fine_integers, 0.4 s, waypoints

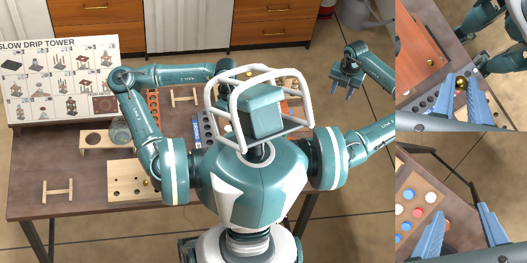R 439 -418 219, -1 0 -100, -58 -81 0, 44. L 258 -8 332, -22 -20 -95, -69 72 1, 16. Base. Camera -739 278 1708, 58 -9 -81, -12 -99 3
43850,-41763,21913,29894,-9550,-87,4397,25822,-781,33169,10605,-26476,1531,1601,0,0,0

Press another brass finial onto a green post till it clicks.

43813,-41704,22020,29907,-9554,-82,4397,27398,-9803,35563,11343,-26183,1777,2,36,1,1
